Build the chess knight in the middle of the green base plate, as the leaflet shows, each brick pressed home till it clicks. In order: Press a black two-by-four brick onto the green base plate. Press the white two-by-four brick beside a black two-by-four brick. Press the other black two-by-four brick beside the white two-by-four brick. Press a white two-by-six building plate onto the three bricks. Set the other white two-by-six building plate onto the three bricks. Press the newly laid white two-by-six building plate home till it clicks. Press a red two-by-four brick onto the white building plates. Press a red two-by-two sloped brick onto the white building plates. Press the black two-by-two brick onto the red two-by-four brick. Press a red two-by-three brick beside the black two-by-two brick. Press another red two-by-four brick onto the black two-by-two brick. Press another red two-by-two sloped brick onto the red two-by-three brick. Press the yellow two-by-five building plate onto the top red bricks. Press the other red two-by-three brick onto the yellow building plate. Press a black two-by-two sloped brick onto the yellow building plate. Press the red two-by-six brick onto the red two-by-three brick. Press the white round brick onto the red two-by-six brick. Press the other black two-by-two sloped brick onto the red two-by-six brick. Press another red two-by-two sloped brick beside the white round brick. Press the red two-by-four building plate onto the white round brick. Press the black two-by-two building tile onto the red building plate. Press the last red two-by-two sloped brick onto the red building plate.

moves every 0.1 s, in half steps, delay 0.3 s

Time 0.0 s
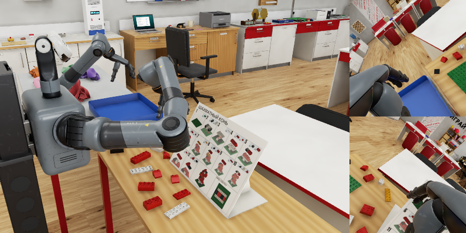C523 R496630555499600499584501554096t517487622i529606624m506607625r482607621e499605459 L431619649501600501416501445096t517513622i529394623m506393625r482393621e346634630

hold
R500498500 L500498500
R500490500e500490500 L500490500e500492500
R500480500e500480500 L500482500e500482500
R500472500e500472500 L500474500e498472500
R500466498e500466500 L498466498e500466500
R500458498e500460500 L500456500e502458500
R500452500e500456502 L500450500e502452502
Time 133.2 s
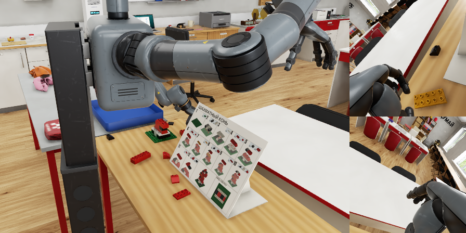C523 R596557474500600500595500530096t517487622i529606623m506607625r482607621e531534392 L531675600500600500400500504013t517475607i526435609m506456575r487460566e445568619

hold
hold
L499508494
L496518489500498500500
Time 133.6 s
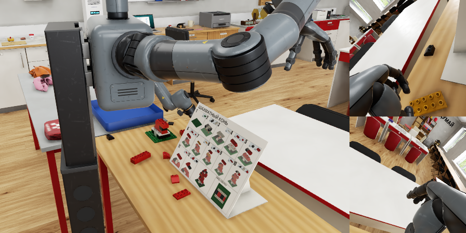C523 R596557474500600500595500530096t517487622i529606623m506607625r482607621e531534392 L533679599500600500400500509012t517474608i526434609m506456575r487460566e447571618

L496528487
L497534491
L497530493
L498520498
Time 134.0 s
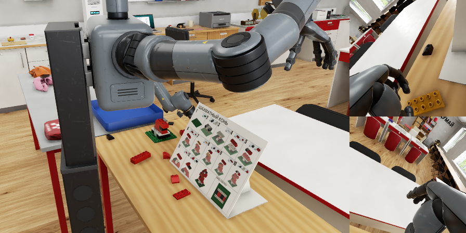C523 R596557474500600500595500530096t517487622i529606623m506607625r482607621e531534392 L532681597500600500400500508012t517474608i526434609m506456575r487460566e446574617

L500510500
hold
hold
Lt500498500i500503500
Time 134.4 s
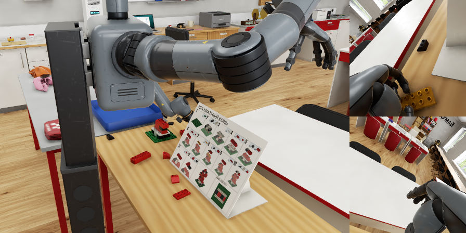C523 R596557474500600500595500530096t517487622i529606623m506607625r482607621e531534392 L532687596500600500400500508012t517474608i526434609m506456575r487460566e446579615

Lt500495500i500505500
Li500505500
Li500505500
Lt500503500i500501500
Lt501500499i500503498m500500499r500500499
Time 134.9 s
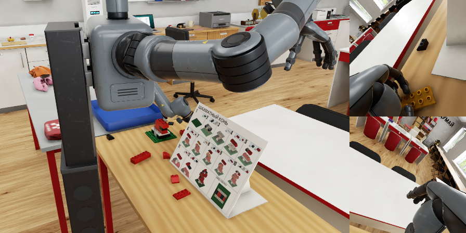C523 R596557474500600500595500530096t517487622i529606623m506607625r482607621e531534392 L532687596500600500400500508007t517470608i525438609m506456575r487460566e446579615

L500498500t501498498i500503497m500500497r500500497
L500486500t501496498i500504498
L500474500500502500500m500500497r500500497
L498464500500512500500m500500497r500500497
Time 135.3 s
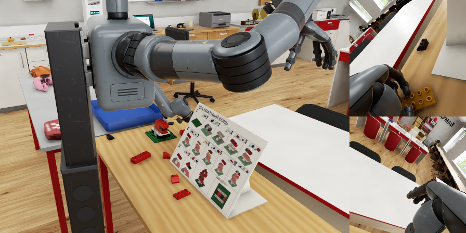C523 R596557474500600500595500530096t517487622i529606623m506607625r482607621e531534392 L532687596500600500400500508008t517472608i525439608m506456574r487460565e446579615

L496458501500526500500m500500497r500500497
L493452505500544500500m500500497r500500497
L489452506500558500500
L484448510500566500500m500500497r500499498
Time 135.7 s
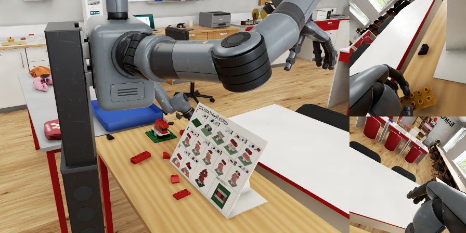C523 R596557474500600500595500530096t517487622i529606623m506607625r482607621e531534392 L532680596500600500402500518007t517471607i525439609m506456570r487460561e446572618

L476446512498572500500e502460511
L469444515498574502500e499464508
L463446516500574502500
L461446518500574500500
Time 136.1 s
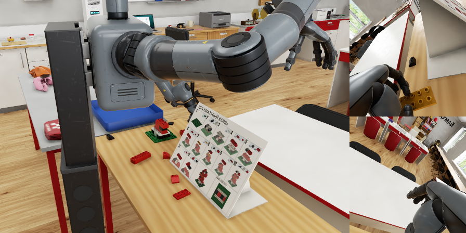C523 R596557474500600500595500530096t517487622i529606623m506607625r482607621e531534392 L528669598501600501421500561007t517471607i525439609m506456567r487459558e447561621

L455450517498574502500
L449454518498572502500
L440458521500574502500
L434466522500574502500
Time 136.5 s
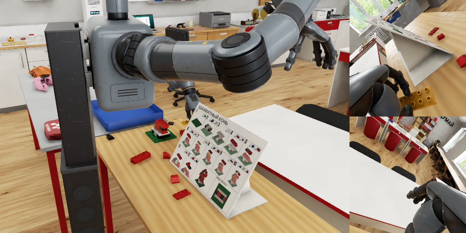C523 R596557474500600500595500530096t517487622i529606623m506607625r482607621e531534392 L521658601501600501457500591007t517471607i525439609m506456566r487459558e447556622

L426478523500574502500
L421494524500572502500
L419510528500572502500
L425524525500566502500
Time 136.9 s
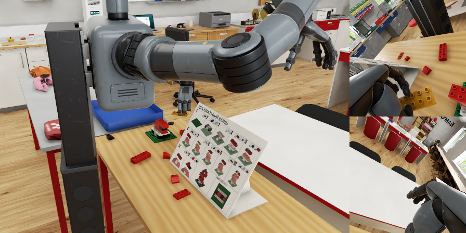C523 R596557474500600500595500530096t517487622i529606623m506607625r482607621e531534392 L505650606501600500517500598007t517471607i525439609m506456566r487459558e446549623

L438534523500556502500
L455538515500542502500
L472538510500528502500
L487530504502514502500
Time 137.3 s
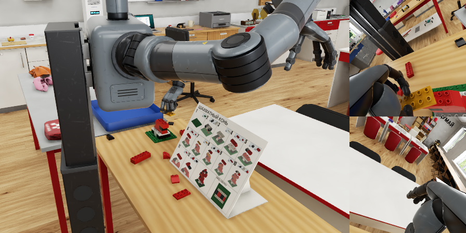C523 R596557474500600500595500530096t517487622i529606623m506607625r482607621e531534392 L491653610501600500557500582007t517471607i525439609m506456566r487459558e445548623

L496520501502506500500
L500510500
hold
L500500500
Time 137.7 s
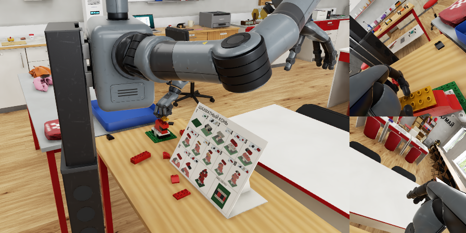C523 R596557474500600500595500530096t517487622i529606623m506607625r482607621e531534392 L486661612500600500571500570007t517471607i525439609m506456566r487459558e447552622

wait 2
L499502496
L497504491
L497506493
L498508498
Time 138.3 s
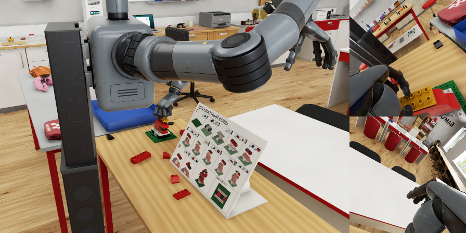C523 R596557474500600500595500530096t517487622i529606623m506607625r482607621e531534392 L486661612500600500571500570007t517471607i525439609m506456566r487459558e447553622

L500508500
L500508500
L500508500
L500510500
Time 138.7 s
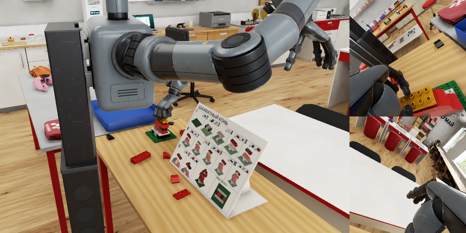C523 R596557474500600500595500530096t517487622i529606623m506607625r482607621e531534392 L486663611500600500571500570007t517471607i525439609m506456566r487459558e448554622

L500514502
L500520502
L502524502
L501528504
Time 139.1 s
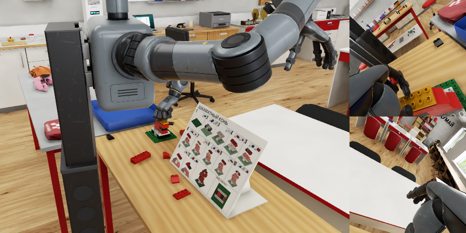C523 R596557474500600500595500530096t517487622i529606623m506607625r482607621e531534392 L486664611500600500571500570007t517471607i525439608m506456566r487459558e448555622

L501528504
L499530504500500500500
hold
hold
